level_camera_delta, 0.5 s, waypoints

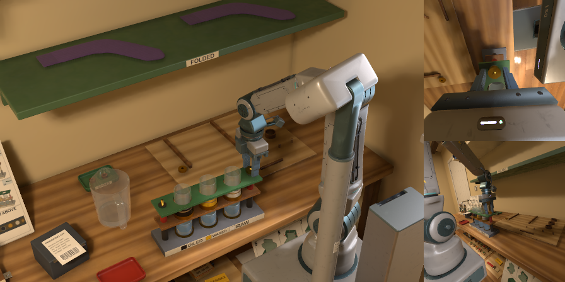R 102 1151 1397, 0 100 0, 47 0 -88, 38. Base. Camera 1328, -1 60 80, 100 1 0

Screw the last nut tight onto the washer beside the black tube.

R459472535500482500500 B500500500
